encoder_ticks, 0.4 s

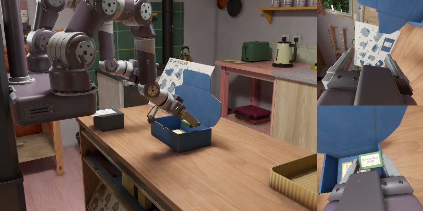R joints -22 39 45 91 26 -44 -3, 530 -72 112, 76 -3 -65, -3 -100 0, 69. L joints 4 15 59 103 -1 -69 -91, 526 216 245, 95 5 -30, -30 0 -95, 94. Torso joints 853. Base. Camera -184 -1110 516, 47 84 -26, 87 -49 -1
1795,2494,2556,3078,2347,1542,2010,69,2088,2222,2719,3218,2041,1258,1013,94,853,0,0,2048

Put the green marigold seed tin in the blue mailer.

1732,2535,2512,3030,2441,1583,1964,68,2089,2222,2719,3218,2040,1257,1013,94,853,0,0,2048
